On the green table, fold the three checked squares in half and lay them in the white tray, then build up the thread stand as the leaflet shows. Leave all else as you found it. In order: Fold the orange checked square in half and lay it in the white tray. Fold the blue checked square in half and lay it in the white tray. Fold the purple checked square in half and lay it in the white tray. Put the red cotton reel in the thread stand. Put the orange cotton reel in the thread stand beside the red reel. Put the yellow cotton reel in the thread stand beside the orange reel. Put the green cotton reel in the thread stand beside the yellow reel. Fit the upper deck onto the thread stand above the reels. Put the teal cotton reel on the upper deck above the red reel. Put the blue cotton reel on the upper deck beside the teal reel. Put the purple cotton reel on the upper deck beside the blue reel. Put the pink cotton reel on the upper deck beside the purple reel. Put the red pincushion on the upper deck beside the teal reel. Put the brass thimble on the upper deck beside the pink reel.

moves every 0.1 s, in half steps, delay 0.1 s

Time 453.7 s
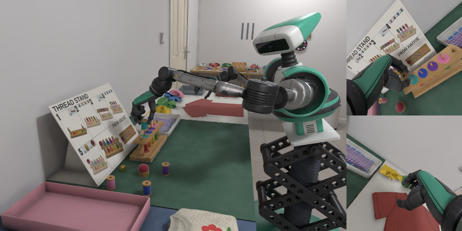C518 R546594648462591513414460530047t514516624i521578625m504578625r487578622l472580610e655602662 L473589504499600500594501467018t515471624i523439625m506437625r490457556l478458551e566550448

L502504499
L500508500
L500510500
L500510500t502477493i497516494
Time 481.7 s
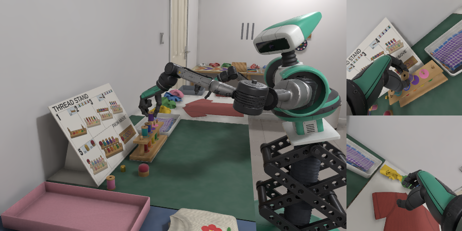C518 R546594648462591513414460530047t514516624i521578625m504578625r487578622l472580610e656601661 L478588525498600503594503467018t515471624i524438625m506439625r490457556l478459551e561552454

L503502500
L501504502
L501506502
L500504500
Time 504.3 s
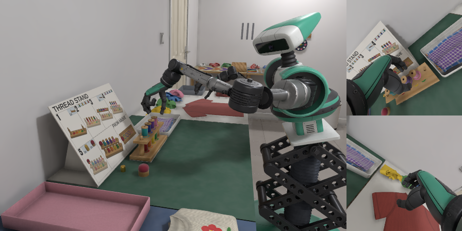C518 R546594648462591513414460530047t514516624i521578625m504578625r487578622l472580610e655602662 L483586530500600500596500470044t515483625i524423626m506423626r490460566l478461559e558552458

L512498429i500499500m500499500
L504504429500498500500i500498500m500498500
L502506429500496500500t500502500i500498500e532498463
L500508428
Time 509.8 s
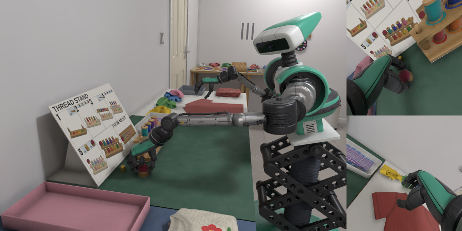C518 R546594648462591513414460530047t514516624i521578625m504578625r487578622l472580610e656601661 L474622466500600500597500476029t515477624i524433626m506433625r490460560l479460555e578562436

Li498509497r500499497l500499498
Lt501482495i498510497m500508497l500499498
L500496500t501481495l500499498
L500488500r499499499
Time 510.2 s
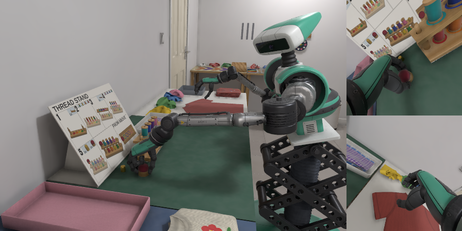C518 R546594648462591513414460530047t514516624i521578625m504578625r487578622l472580610e656601661 L474622466500600500597500476029t515477624i524433625m506433625r490459557l478459552e578562436

L500478500
L503468500t502480495i499511497m500509497r500498499
L503460500
L501452502t502479495
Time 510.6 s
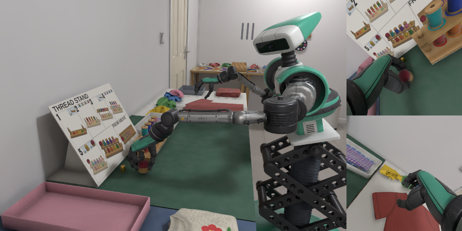C518 R546594648462591513414460530047t514516624i521578625m504578625r487578622l472580610e656601661 L474618466500600500597500476029t515477624i524433625m506433625r490458556l478458551e578561436

L498446504t502479494i498511497
L498442510t502478494
L495444517
L495448522500502500500
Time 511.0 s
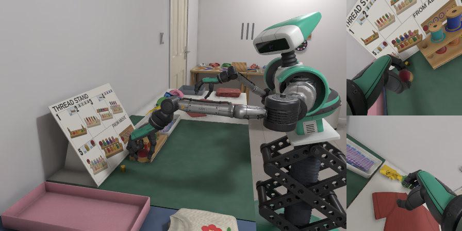C518 R546594648462591513414460530047t514516624i521578625m504578625r487578622l472580610e656601661 L474607467500600500597500477029t515477624i524433625m506433625r490457556l478458551e578559436

L496454527
L494458531
L493464536
L494466543
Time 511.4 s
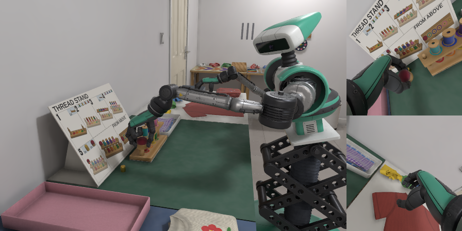C518 R546594648462591513414460530047t514516624i521578625m504578625r487578622l472580610e656601661 L473598473500600500597500476029t515477624i524433625m506433625r490457556l478458551e576558438

L494470549e480486516
L492476553
L490484554
L490494557
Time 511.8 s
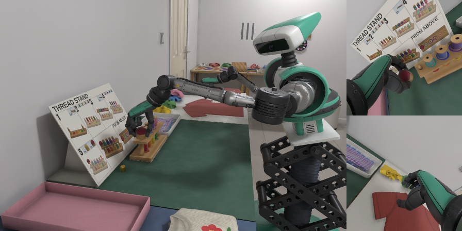C518 R546594648462591513414460530047t514516624i521578625m504578625r487578622l472580610e655602662 L471593483500600500597500476029t515477624i524433625m506433625r490457556l478458551e572555441

L492500550
L496504542
L500508528
L501514517
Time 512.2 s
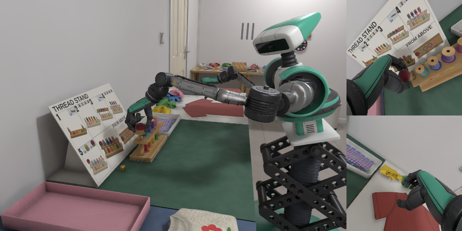C518 R546594648462591513414460530047t514516624i521578625m504578625r487578622l472580610e655602662 L470593492500600500597500476029t515477624i524433625m506433625r490457556l478458551e567555445

L502514509
hold
hold
hold
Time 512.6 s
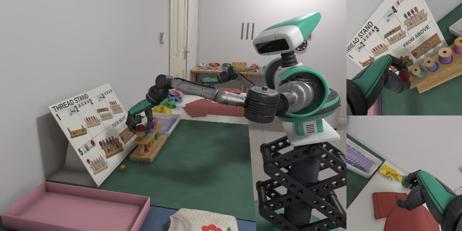C518 R546594648462591513414460530047t514516624i521578625m504578625r487578622l472580610e655602662 L470595494500600500597500476029t515477624i524433625m506433625r490457556l478458551e567556446

hold
L502500499
L502502499
L500504500
L500504500
L500504500
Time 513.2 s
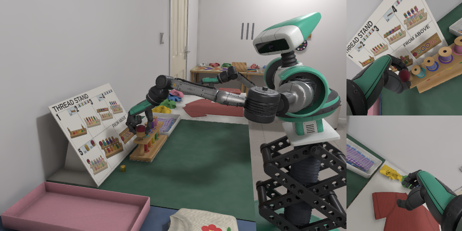C518 R546594648462591513414460530047t514516624i521578625m504578625r487578622l472580610e655602662 L470596494500600500597500476029t515477624i524433625m506433625r490457556l478458551e567556446

L500504500
L500504500
L500504500
hold
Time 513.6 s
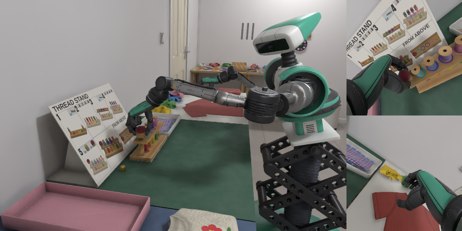C518 R546594648462591513414460530047t514516624i521578625m504578625r487578622l472580610e655602662 L470597494500600500597500476029t515477624i524433625m506433625r490457556l478458551e567556446

L502504499
hold
L501504502
L500506500
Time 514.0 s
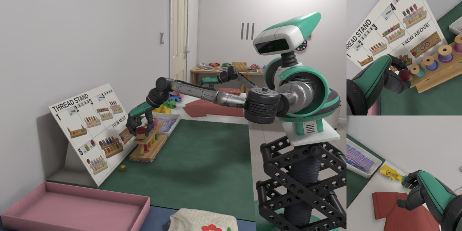C518 R546594648462591513414460530047t514516624i521578625m504578625r487578622l472580610e655602662 L470598494500600500597500476029t515477624i524433625m506433625r490457556l478458551e567557446

L500508500
L502506499
L500506500
L500506500
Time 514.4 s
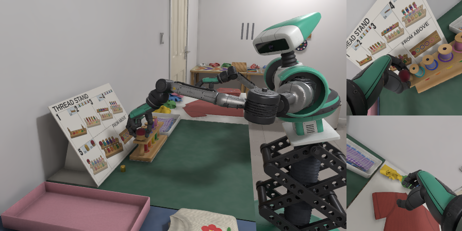C518 R546594648462591513414460530047t514516624i521578625m504578625r487578622l472580610e655602662 L470599494500600500597500476029t515477624i524433625m506433625r490457556l478458551e567557446

hold
L501502502
L501504502
hold
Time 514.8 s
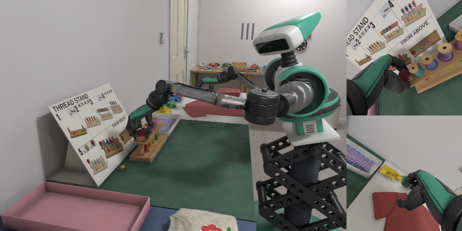C518 R546594648462591513414460530047t514516624i521578625m504578625r487578622l472580610e655602662 L470600494500600500597500476029t515477624i524433625m506433625r490457556l478458551e567557446

L500504500
hold
L502504499
hold
Li498512496
L500500500
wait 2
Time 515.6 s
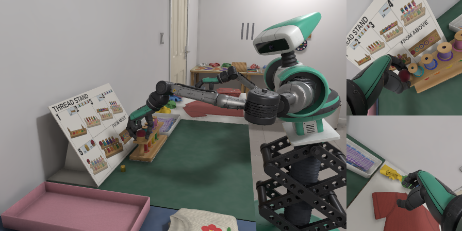C518 R546594648462591513414460530047t514516624i521578625m504578625r487578622l472580610e655602662 L470601494500600500597500476028t515476624i524433625m506433625r490457556l478458551e567557446

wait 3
Lt501489498i499506499m500504499
Lt500499500i500501500m500501500
Lt500501500i500499500m500499500
Lt500501500i500499500m500498500
Lt500502500i500498500m500498500
Lt500502500i500497500m500497500
Lt500509500i500491500m500490500r500500503l500501503
Lt500508500i500490500m500490500r500501504
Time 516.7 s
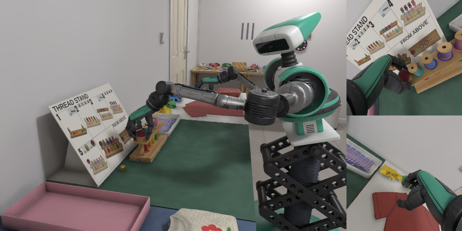C518 R546594648462591513414460530047t514516624i521578625m504578625r487578622l472580610e655602662 L470601494500600500597500476036t515480624i524429625m506429625r490457556l478458551e567558446

Lt500505500r500502507l501502506
hold
Lr499500503l500500503
Lr500500502l500500502
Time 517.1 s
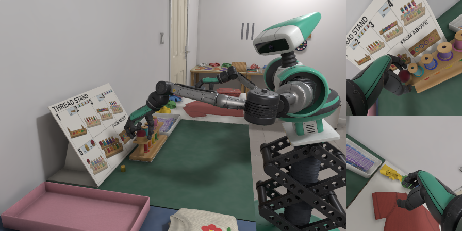C518 R546594648462591513414460530047t514516624i521578625m504578625r487578622l472580610e655602662 L470601494500600500597500476052t515487624i524420625m506420625r490459563l479461557e567558446

Lr500500502l500500502
hold
hold
Lr500501501
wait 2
L500488500
L502476499
L500462500
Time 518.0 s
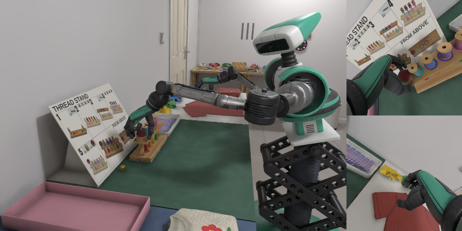C518 R546594648462591513414460530047t514516624i521578625m504578625r487578622l472580610e655602662 L470600494500600500597500476052t515487624i524420625m506420625r490460566l479461559e567557446

L502456499
L499454498500498500500
L497460493500494500500t500497500i500502500m501502500
L490468475500486500500t501494500i499503500m500503500
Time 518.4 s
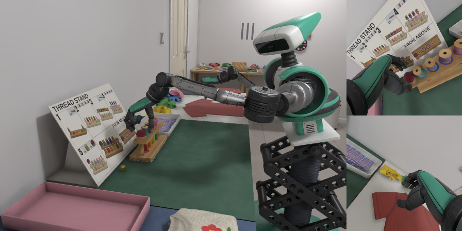C518 R546594648462591513414460530047t514516624i521578625m504578625r487578622l472580610e655602662 L470592494500600500597500476052t515487624i524420625m506420625r490460566l479461559e567555446

L480478457500478500500t500498500m500502500
L476488452500476500500t500496500i500502500m500502500
L479498458500476500500t501492499i500505499m500505499r500500498l500500498
L481504464500474500500t500498500i500501500m500501500r500499500l500501500
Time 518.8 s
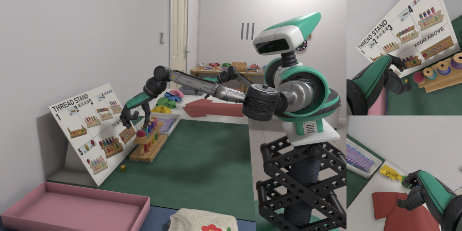C518 R546594648462591513414460530047t514516624i521578625m504578625r487578622l472580610e655602662 L467588487500600500599500489045t515483624i523423625m506423625r490460566l479461559e566554447

L482508468500474500500t500495499i500504499m500504499r500499499l500500499
L482512471500474500500t499503500i500499500m500499500r500500501l501500501
L484514471498476501500t500502500
L486516473498476501500t500503501i500499501m500499501e495496507
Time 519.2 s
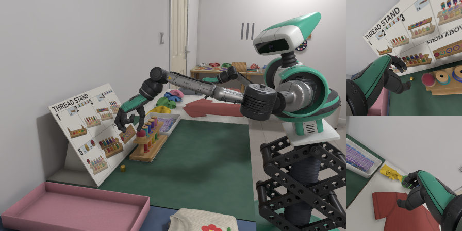C518 R546594648462591513414460530047t514516624i521578625m504578625r487578622l472580610e655602662 L463589480500600500600500506036t515478624i524426625m506427625r490459565l479461558e565554448

L487518477500476500500t500500501i500502501m500501501l500500501
L485518479500474500500t500496500i500501500m500502500
L488524482500474500500t500499500i500502500
L486526483498474501500
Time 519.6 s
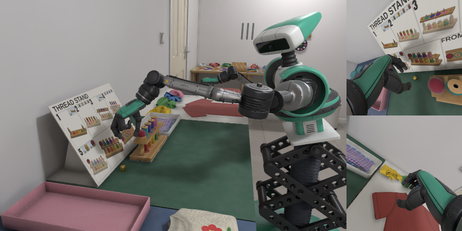C518 R546594648462591513414460530047t514516624i521578625m504578625r487578622l472580610e656601661 L460593475500600500597500523038t515479625i524426626m506426626r490460566l479461560e563554450

L487532487500476500500t500499500
L487540490500476500500t500501500m500501500
L487546490500476500500t500500499i500501500m501500500
L488550494500478500500t500501500m500501500
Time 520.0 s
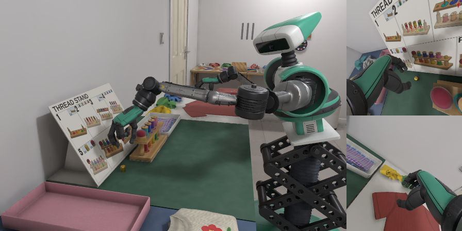C518 R546594648462591513414460530047t514516624i521578625m504578625r487578622l472580610e656601661 L457599473500600500592500540036t515478624i524427626m506427625r490460566l479461560e561556453

L492550496500480500500t500499500
L494546499
L496542501
L497532500
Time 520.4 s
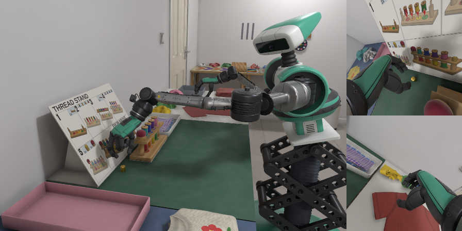C518 R546594648462591513414460530047t514516624i521578625m504578625r487578622l472580610e656601661 L455609472500600500586500551035t515478624i524428626m506428625r490460566l479461560e558559457

L500524500
L500512500t500501500
hold
L500500500500498500500
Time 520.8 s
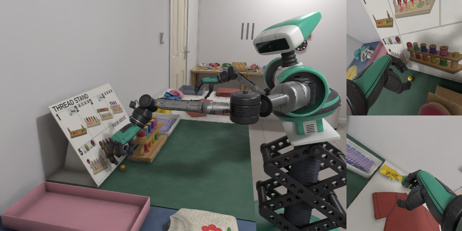C518 R546594648462591513414460530047t514516624i521578625m504578625r487578622l472580610e656601661 L455615472500600500586500551035t515478624i524428626m506428625r490460566l479461560e558561458

Le498492501
hold
hold
hold
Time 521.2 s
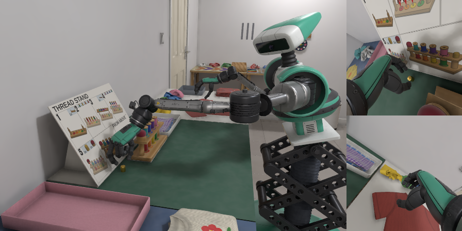C518 R546594648462592513414460530047t514516624i521578625m504578625r487578622l472580610e656601662 L455615472500600500585500552036t515479624i524428626m506428625r490460566l479461560e558560458

L501508502t500499500
L501520502500502500500t500498500i500501500m500501500
L501526502t500496500i500503500m500502500l500500499
L502526499t500499500l500501500
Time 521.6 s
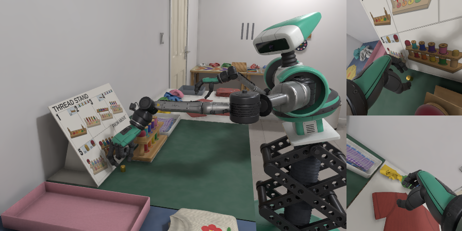C518 R546594648462591513414460530047t514516624i521578625m504578625r487578622l472580610e656601662 L455617472500600500586500551034t515478624i524429626m506429625r490460566l479461560e558561458

L502524499498500501500t500497500l500500499
L502524499t501490498i500505499m500505499r500500498l500500498
L500514500t500498500i500501500m500501500r499500500l500499500
Lt500502500i500499500r500500501l500500501
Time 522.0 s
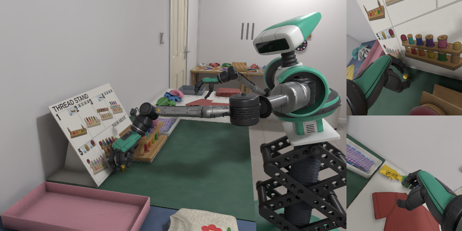C518 R546594648462591513414460530047t514516624i521578625m504578625r487578622l472580610e656601662 L455622472500600499586501551023t516471623i524433625m506432625r490460565l478461558e558563458

Lt499505501
hold
hold
Lt500495500i500505500m500504500
hold
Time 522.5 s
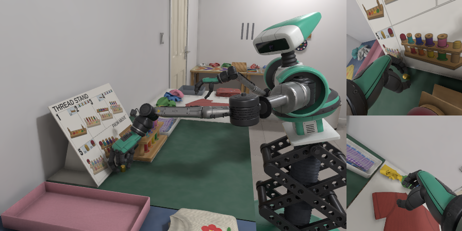C518 R546594648462591513414460530047t514516624i521578625m504578625r487578622l472580610e656601662 L455622472500600499586501551029t515475624i524431625m506431625r490460566l478461560e558563458

Lt500495500i500505500m500504500
Lt500496500i500505500m500504500
Lt500497500i500505500m500504500
Lt500497500i500505500m500504500
